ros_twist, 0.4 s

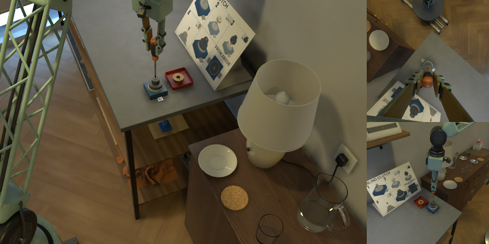R 645 563 253, 2 2 -100, -55 84 0, 32. Camera 251 -539 1266, 27 56 -78, 92 -39 4

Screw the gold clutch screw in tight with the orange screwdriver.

twist: {linear: {x: 0.001, y: 0.004, z: 0.000}, angular: {x: 0.00, y: 0.01, z: -1.48}}
gripper: {position: 0.000}
